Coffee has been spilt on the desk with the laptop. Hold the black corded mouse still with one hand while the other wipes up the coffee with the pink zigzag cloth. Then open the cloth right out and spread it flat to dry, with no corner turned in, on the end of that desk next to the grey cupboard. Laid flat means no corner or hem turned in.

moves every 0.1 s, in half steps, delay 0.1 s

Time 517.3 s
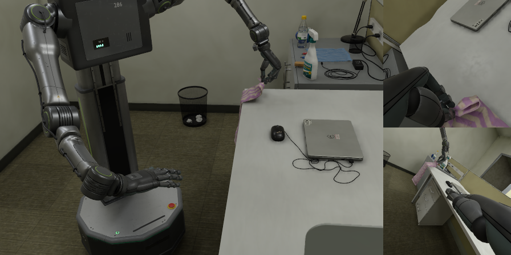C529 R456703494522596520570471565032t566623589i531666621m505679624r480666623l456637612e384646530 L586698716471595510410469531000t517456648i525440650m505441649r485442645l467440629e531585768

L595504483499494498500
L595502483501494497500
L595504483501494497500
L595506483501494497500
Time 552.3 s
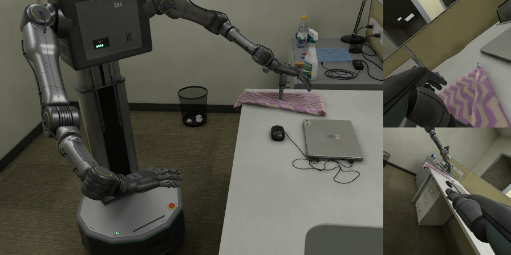C529 R456703494522596520570471565032t566623589i531666621m505679624r480666623l456637612e384646530 L617707696526596495405526517114t552512644i528371646m505370651r483371643l463375621e522630762

Lt502500500i500492496m500491497r500492497l498494496
L498496501t506500499i501494497m500491497r499492496l498494496
Lt508500498i501494497m500491497r499492496l499495496
Lt508498498i501494497m500493497r499494497
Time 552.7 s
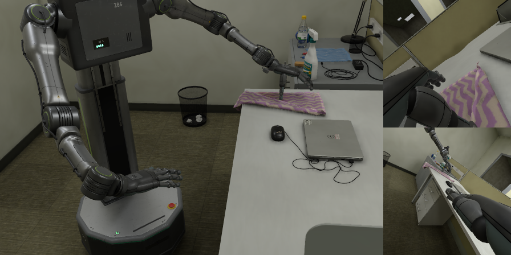C529 R456703494522596520570471565032t566623589i531666621m505679624r480666623l456637612e384646530 L617707696526596495405526517114t556512643i528361641m505358648r482360639l461367615e522631761

Lt518480498i501492495m500493497r500496498
Lt538434481i502484488m500485492r499492496l499498499
Lt526394459i502481485m500476486r499487492l496495496
Lt486389451i502481482m500479486r498483488l494493493
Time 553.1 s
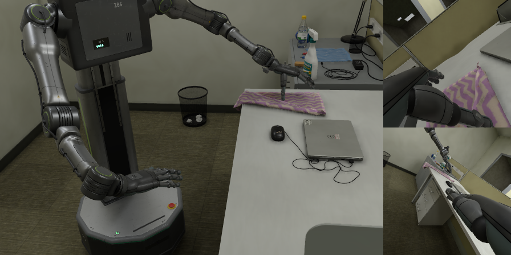C529 R456703494522596520570471565032t566623589i531666621m505679624r480666623l456637612e384646530 L617707696526596495405526517114t583489638i530350635m505346643r482352635l460363612e522631761

Lm500486489r498483487l494495494
Lt470469486i501493491m500489490r499487488l496497495
Lt486492498i501495494m500492492r499492492l498497496
Ll499499498
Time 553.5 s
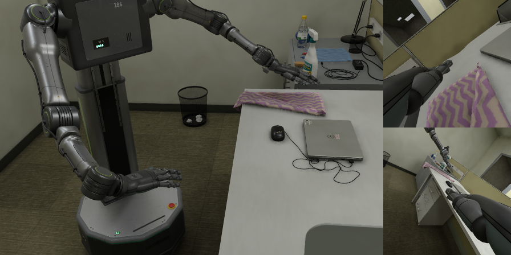C529 R456703494522596520570471565032t566623589i531666621m505679624r480666623l456637612e384646530 L617707696526596495405526517033t572379590i531334621m505322626r479331620l454358607e522631761

Lt512507502i500497497m500501501r501505506l503502503
Lm500503503r501506507l503503503
Lt513507500r501505505l502502502
Lt511506499i499501501l501503503
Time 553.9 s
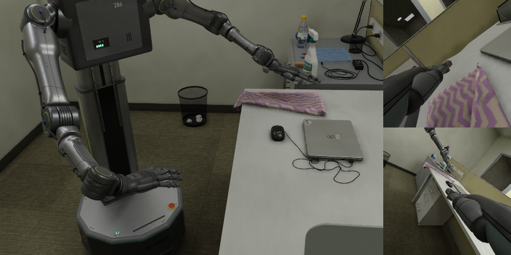C529 R456703494522596520570471565032t566623589i531666621m505679624r480666623l456637612e384646530 L617707696526596495405526517040t577383591i532330617m505320624r480332621l456360609e522631761

Lt511506499i499502502
Lt512507499i500502502
Lt508506499i500503503l500500499
Lt506504499l500499499
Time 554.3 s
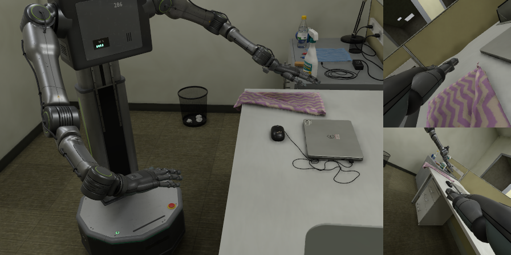C529 R456703494522596520570471565032t566623589i531666621m505679624r480666623l456637612e384646530 L617707696526596495405526517046t590390590i531332619m505321625r480334622l457363612e522631761

Lt510507499l499500500
Lt512509498l500501501
Ll500501501
Lt508508498
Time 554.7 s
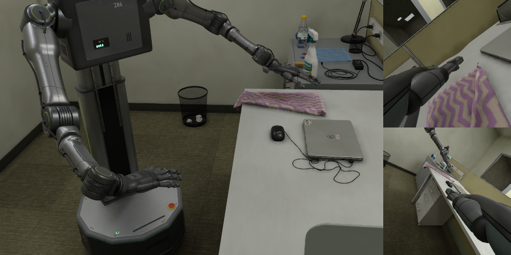C529 R456703494522596520570471565032t566623589i531666621m505679624r480666623l456637612e384646530 L617707696526596495405526517053t601398588i531334621m505321625r480334622l456363612e522631761

Lt509509498
Lt509510498
Lt510510498
R496504502 L498504501t508509497
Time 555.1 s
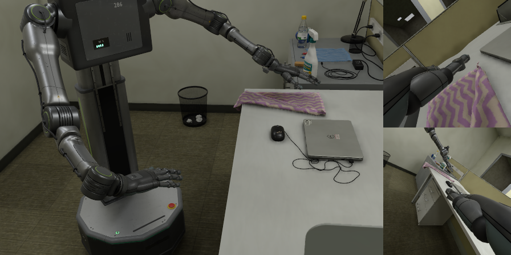C529 R456703494522596520570471565032t566623589i531666621m505679624r480666623l456637612e384646530 L617707696526596495405526517063t612409585i531334621m505321625r480334622l456363612e522631761

R496518502e505512498 L498516501t509511496e500524496
R498536501e505530498 L498536501t510513496e500544496
R498554501e507546497 L496552502t509512496e500560496
R498560501e507550497 L498562501t507511496e498568495
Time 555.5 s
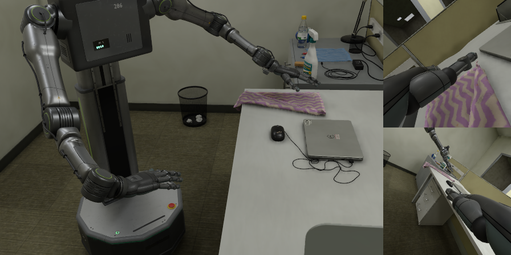C529 R456706494522596520570471565032t566623589i531666621m505679624r480666623l456637612e384648530 L617710696526596495405526518077t623422581i531334621m505321625r480334622l456363612e522633761

R498560501e507548497 L498560501t506510496e498568495
R496554502e505550498 L498554501t506511496e500562496
R496552502e505550498 L496552500t506512496e500560496
R496546502e502552499 L496544500t505511496e502552499
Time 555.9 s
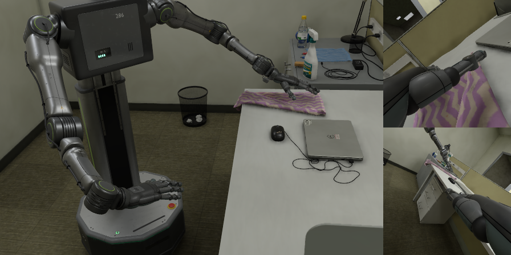C529 R456716494522596520570471565032t566623589i531666621m505679624r480666623l456637612e384657530 L617721696526596495405526517090t632436576i531334621m505321625r480334622l456363612e522644761

R498534501e500546500 L496532502t505511496e505540502
R498516501 L498514501t504511496
Lt504510496
Lt503508496
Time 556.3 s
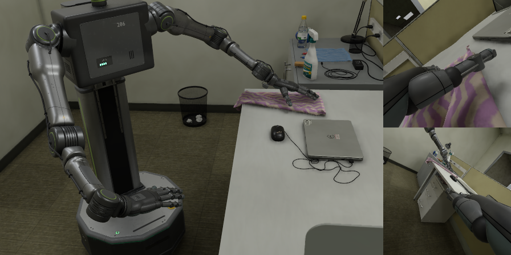C529 R456723494522596520570471565032t566623589i531666621m505679624r480666623l456637612e384665530 L617727696526596495405526517104t638450571i531334621m505321625r480334622l456363612e522651761

Lt503508496
Lt503510496
Lt502510496
Lt502510496
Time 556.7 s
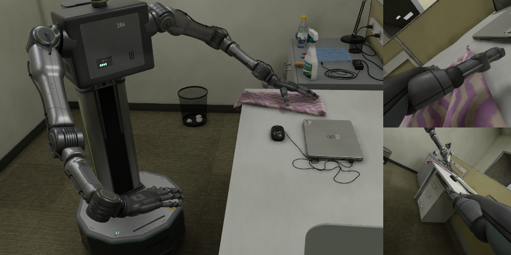C529 R456723494522596520570471565032t566623589i531666621m505679624r480666623l456637612e384666530 L617727696526596495405526517114t642461566i531334621m505321625r480334622l456363612e522651761

L498502501t502508496
L497506499t501507496
L499510498t501508496
L499510498
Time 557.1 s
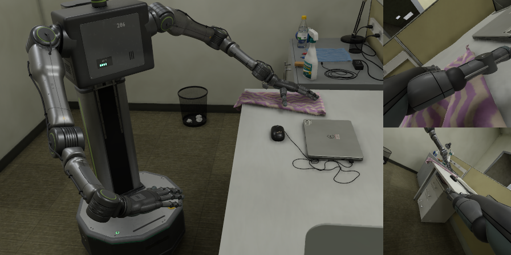C529 R456723494522596520570471565032t566623589i531666621m505679624r480666623l456637612e384666530 L617728696526596495405526517114t644472562i531334621m505321625r480334622l456363612e522651761

L499510498
L497510499
L499510498
L499510498
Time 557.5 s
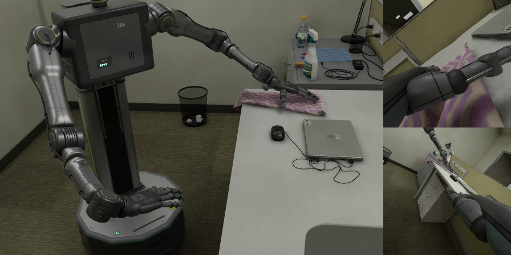C529 R456723494522596520570471565032t566623589i531666621m505679624r480666623l456637612e384666530 L617730695526597495405526517114t645477559i531334621m505321625r480334622l456363612e522654760

L499510498
L499512498
L499512498
L499510498
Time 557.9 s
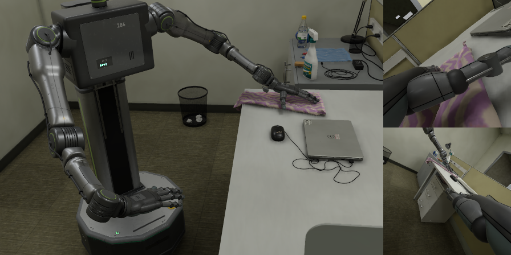C529 R456723494522596520570471565032t566623589i531666621m505679624r480666623l456637612e384666530 L618732695526596495405526518114t645477559i531334621m505321625r480334622l456363612e521656759

L497508499r500501501
L498496501
hold
hold
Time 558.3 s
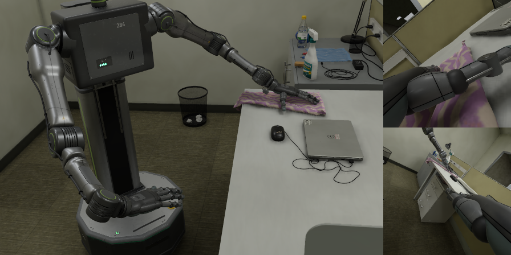C529 R456723494522596520570471565032t566623589i531666621m505679624r480666623l456637612e384666530 L618733694527596495405528517114t645477559i531333620m504320624r480333621l456363612e520658758

hold
L496498502
hold
L498498501
L504500500499500503500
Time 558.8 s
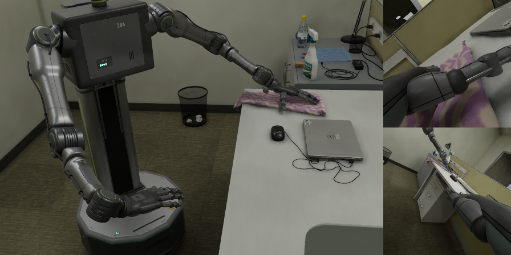C529 R456723494522596520570471565032t566623589i531666621m505679624r480666623l456637612e384666530 L618733694526596495405527517114t645477559i531334621m505320624r480333622l456363612e521657758

L514502498500498504500
L533502496
L548502494
L559502494
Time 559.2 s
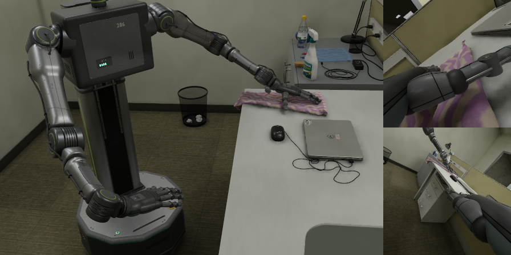C529 R456723494522596520570471565032t566623589i531666621m505679624r480666623l456637612e384666530 L621733694526596495405526517114t645477559i531334620m505320624r480333621l456363612e522657757

L563502494
L563502494
L563502494
L562502493
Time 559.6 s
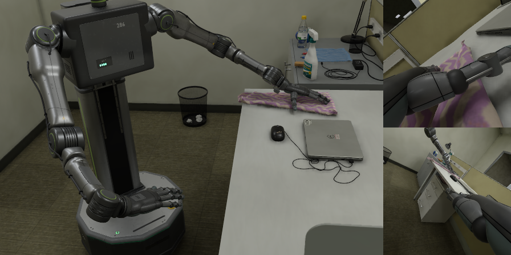C529 R456723494522596520570471565032t566623589i531666621m505679624r480666623l456637612e384666530 L632733693526596495405526517114t645477559i531333620m505320623r480332621l456363612e527659750

L562502493
L562502493
L563502494
L563502494
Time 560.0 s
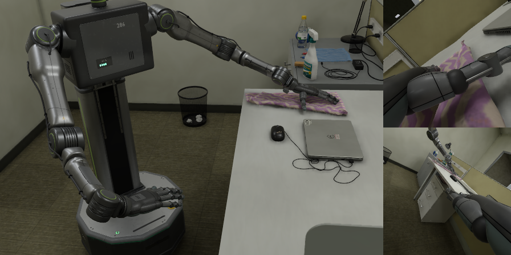C529 R456723494522596520570471565032t566623589i531666621m505679624r480666623l456637612e384666530 L643733692526596495405526517114t645477559i531333620m505320623r480332621l456363612e532661741

L560502493
L560502493
L560502493
L554502494
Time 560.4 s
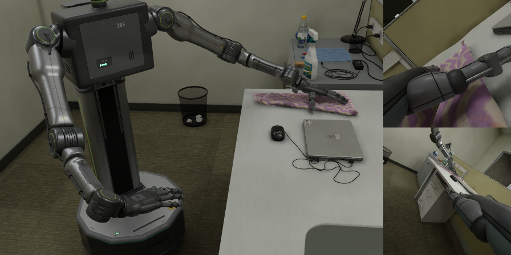C529 R456723494522596520570471565032t566623589i531666621m505679624r480666623l456637612e384666530 L653733691526596495405526517114t645477559i531333620m505320623r480332621l456363612e539661731

L543502494
L524502496
hold
hold
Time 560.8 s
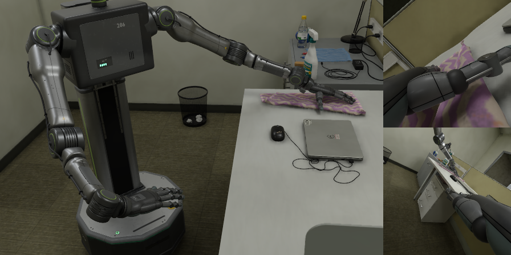C529 R456723494522596520570471565032t566623589i531666621m505679624r480666623l456637612e384666530 L661733690526596495405527517114t645477559i531333620m505320623r480332621l456363612e544660719

hold
hold
L496486500
L496466500
L492434501
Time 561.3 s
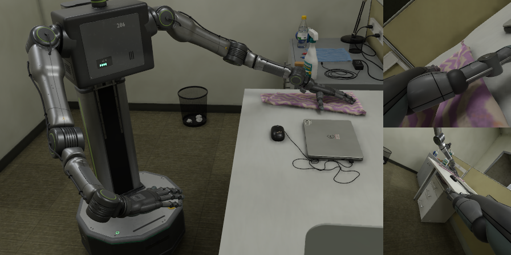C529 R456723494522596520570471565032t566623589i531666621m505679624r480666623l456637612e384666530 L661733690526596495405527517114t645477559i531333620m505320624r480333621l456363612e545660719

L486404504500502504500
L473382512501504506500
L459380516502506510500
L464412513502506510500
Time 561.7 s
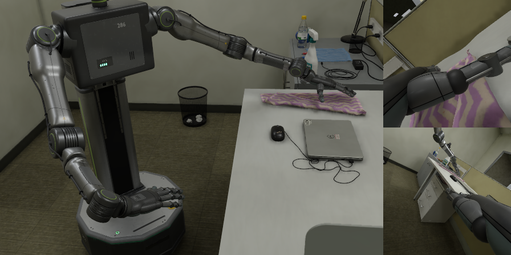C529 R457723494522596520570471565032t566623589i531666621m505679624r480666623l456637612e384666530 L660720690524597496405524517114t645477559i531334621m505321625r480334623l456363612e544654729

hold
hold
hold
hold
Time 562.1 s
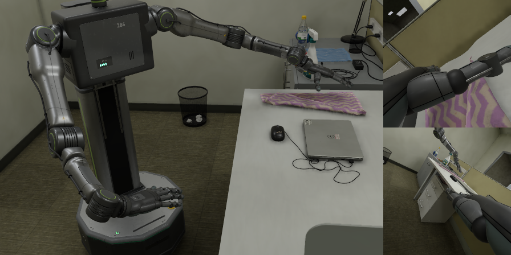C529 R456723494522596520570471565032t566623589i531666621m505679624r480666623l456637612e384666530 L655710692520598496404520520114t645477559i531334621m505321625r480334623l456363612e544645738

hold
L490484502
L483470505501502502500
L474452509
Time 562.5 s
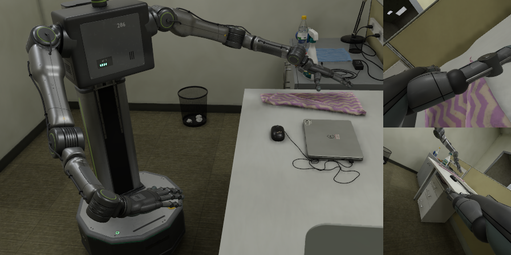C529 R456723494522596520570471565032t566623589i531666621m505679624r480666623l456637612e384666530 L655709692519598496404520520114t645477559i531334621m505321625r480334623l456363612e544645738

L468440512502504504500
L468442512
L474452509500504504500
L483470505
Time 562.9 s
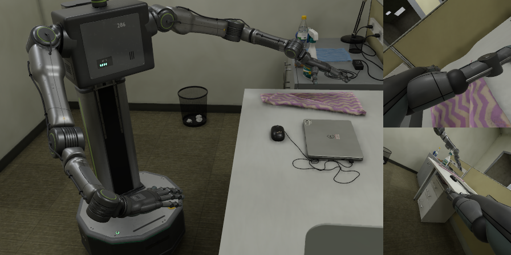C529 R456723494522596520570471565032t566623589i531666621m505679624r480666623l456637612e384666530 L651701694518598496404519522114t645478559i531334621m505321625r480334623l456363612e543636745

hold
hold
hold
hold
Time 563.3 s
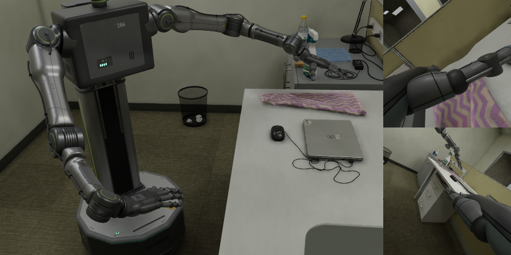C529 R456723494522596520570471565032t566623589i531666621m505679624r480666623l456637612e384666530 L649698694517599496404517523114t645477559i531334621m505321625r480334623l456363612e543632748

hold
hold
L497494503
hold
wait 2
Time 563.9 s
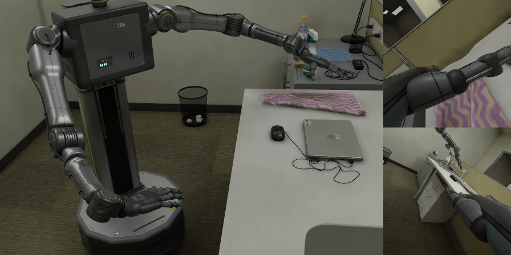C529 R456723494522596520570471565032t566623589i531666621m505679624r480666623l456637612e384666530 L649698695517599496404517523114t645477559i531334621m505321625r480334623l456363612e543631748

hold
Lt499502504i500502502
Lt486516533i498511511m500507507r500503502
Lt459529560i496524519m500520515r502512510l502502502
Lt425531571i495534523m500539521r503521515l505507506
Lt396519554i496524514m500539516r504530517l508510508
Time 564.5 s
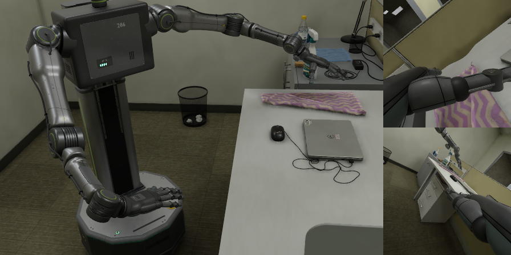C529 R456723494522596520570471565032t566623589i531666621m505679624r480666623l456637612e384666530 L649698695517599496404517523114t630495593i529346632m505329633r480338626l457363612e543631748

Li498516507m500527509r503521511l507507505
Lm500516503r502517506l505506504
Lt487499501m500509501r501510503l503504503
Lt490499500
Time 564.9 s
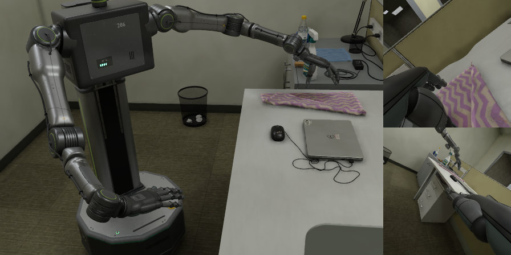C529 R456723494522596520570471565032t566623589i531666621m505679624r480666623l456637612e384666530 L649698695517599496404517523114t528514647i525376649m505370649r485368643l465374620e543631748

L495498502500502500500t492496501i500503501m500505500r500506500l501504503
L491498504502508499500t495493501i500506500m500507500r500508500l500506503
L482498510502516499500t499491501i500509500m500510500r500510500l500508504
L473500514503526501500t500490500i500509499m500511500r500510500l500507503
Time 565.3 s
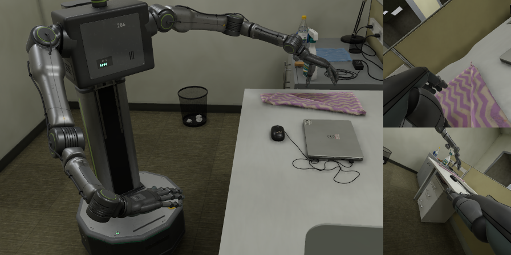C529 R456723494522596520570471565032t566623589i531666621m505679624r480666623l456637612e384666530 L649698695516599496404517524111t518509648i525381650m505379649r485379645l467381624e543631748

L465500520503534503500t500490500i500509500m500511500r500510500l500505502
L460502524503540503500t500490500i500509500m500511500r500510500l500505502
L459500527503544503500t500490500i500510500m500510500r500511500l499506501
L458502525503544503500t500490500i500511500m500511500r500511500l499508500
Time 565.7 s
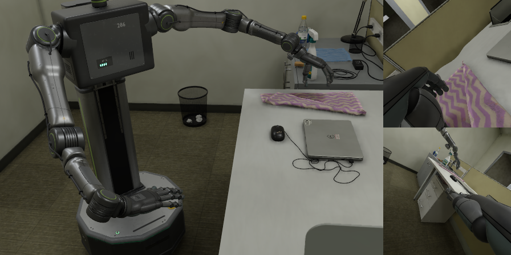C529 R456723494522596520570471565032t566623589i531666621m505679624r480666623l456637612e384666530 L644699698515599495410515541085t518496648i525394649m505393649r485392645l468393630e541626753

L460500524503542503500t500490500i500511500m500511500r500511500l500509500
L460502524503542503500t500490500i500505500m500506500r500505500l500504500
L461502526505542502500t500492500i500504500m500505500r500505500l500504500
L460502524505544502500t500498500i500503500m500504500r500504500l500504500
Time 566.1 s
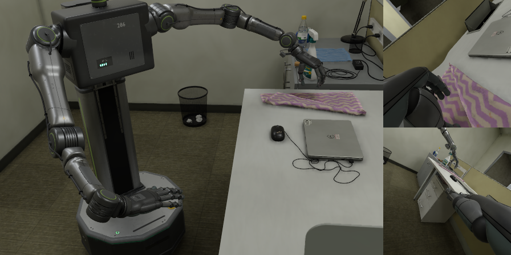C529 R456723494522596520570471565032t566623589i531666621m505679624r480666623l456637612e384666530 L637700702512599495423513562060t518484648i525406649m505406649r485405645l467403630e540622757

L458502525503546503500t500502500i500501500m500501500
L456502524503546503500t500496499i500504499m500502499
L457502525503546503500t500498500i500501500m500501500
L457500525503546503500t500496500i500502500m500502500
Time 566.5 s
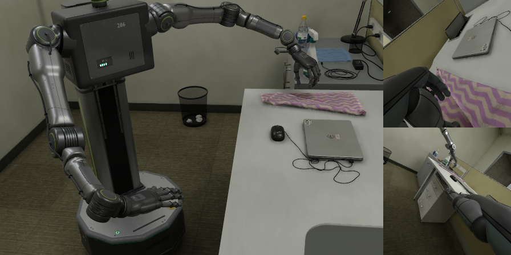C529 R456723494522596520570471565032t566623589i531666621m505679624r480666623l456637612e384666530 L631701706509599495441510580055t518481648i525409649m505408649r485408645l467406630e539620758

L457500525503546503500t499500500i500499500m499500500
L457502525503546503500
L456502524505546502500t500501500
L456502524505546502500
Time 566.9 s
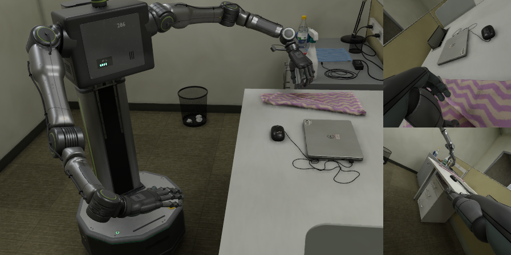C529 R456723494522596520570471565032t566623589i531666621m505679624r480666623l456637612e384666530 L624701710507600495465507593051t518479648i525410649m504409649r485409645l467406630e539620758

L457502525506546504500m501500500
L457504525506546504500
L457504525506546504500
L457502525506546504500
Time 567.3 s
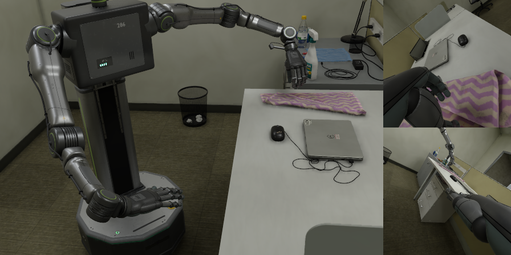C529 R456723494522596520570471565032t566623589i531666621m505679624r480666623l456637612e384666530 L617702714504600496491504599052t518479648i525409649m505409649r485409645l467406630e539621757

L457502525506546504500
L457502525506544504500
L459506522504542505500
L467516519503534503500
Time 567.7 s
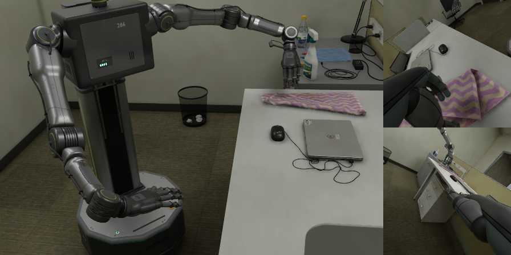C529 R456723494522596520570471565032t566623589i531666621m505679624r480666623l456637612e384666530 L610703718502600498518501598052t518479648i525409649m505409649r485409645l467406630e540623756

L475528513503524503500
L484536507503514501500
L491534504
L496522500
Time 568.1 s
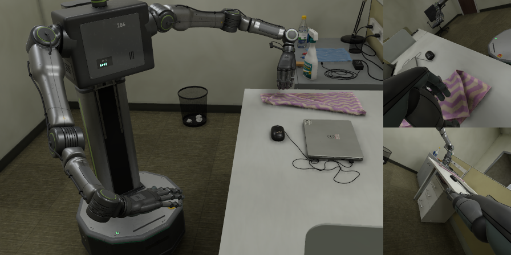C529 R456723494522596520570471565032t566623589i531666621m505679624r480666623l456637612e384666530 L606707721500600500534500594052t518479648i525409649m505409649r485409645l467406630e541628753

hold
hold
L496498500
hold
hold
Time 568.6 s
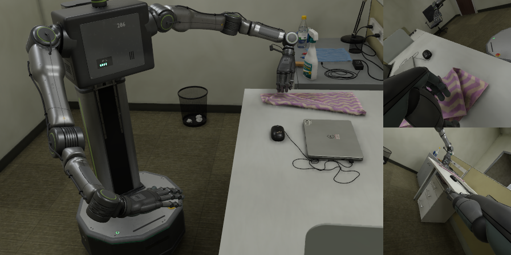C529 R456723494522596520570471565032t566623589i531666621m505679624r480666623l456637612e384666530 L606711721500600500535500594052t518479648i525409649m505409649r485409645l467406630e541631752

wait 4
L495508498504500498500
L493518499505500498500
L492524497507500497500
L492524497507500497500
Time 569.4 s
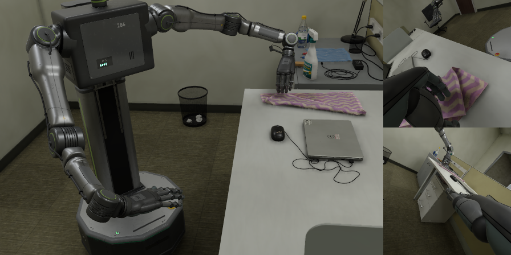C529 R456723494522596520570471565032t566623589i531666621m505679624r480666623l456637612e384666530 L605712721501600502535498594052t518479648i525409649m505409649r485409645l467406630e540631752

hold
hold
L496500502
hold
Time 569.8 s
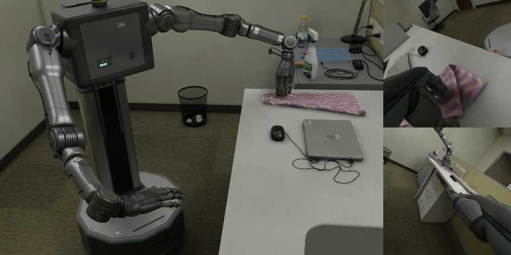C529 R456723494522596520570471565032t566623589i531666621m505679624r480666623l456637612e384666530 L605716720502600505535495594052t518479648i525409649m505409649r485409645l467406630e540633752

hold
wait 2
L496500500
L496502500
L496506500
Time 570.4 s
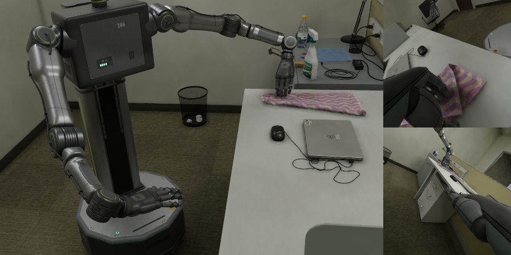C529 R456723494522596520570471565032t566623589i531666621m505679624r480666623l456637612e384666530 L605716721502600505535495594052t518479648i525409649m505409649r485409645l467406630e540633752

L498506501
L498506501
L497506499
L496506500
